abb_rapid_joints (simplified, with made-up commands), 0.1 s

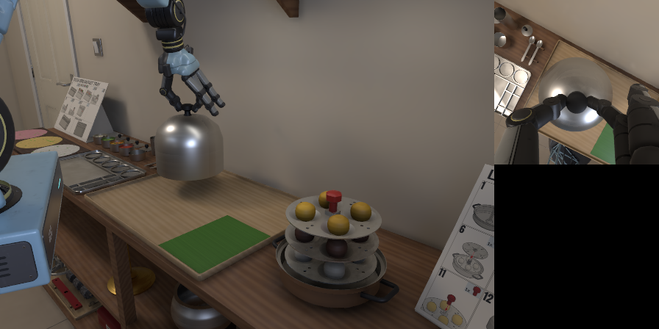R joints -55 27 -5 102 2 34 92, 517 568 1105, 19 20 -96, 74 -67 0, 31, tips 0 -28 175, 30 102 174, 0 26 177, -30 107 170. Torso joints 566. Camera 260 -597 1328, 34 88 -34, 93 -37 -1
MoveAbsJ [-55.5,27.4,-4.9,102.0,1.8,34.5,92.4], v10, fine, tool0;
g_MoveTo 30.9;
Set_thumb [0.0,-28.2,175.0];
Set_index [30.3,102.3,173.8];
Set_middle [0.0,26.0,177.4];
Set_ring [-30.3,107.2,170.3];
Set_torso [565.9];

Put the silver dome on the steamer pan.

MoveAbsJ [-52.4,22.3,-4.7,107.5,2.5,34.4,88.8], v300, fine, tool0;
g_MoveTo 16.0;
Set_thumb [0.0,-5.7,166.2];
Set_index [30.3,107.9,169.8];
Set_middle [0.0,-8.6,162.3];
Set_ring [-30.3,101.3,173.8];
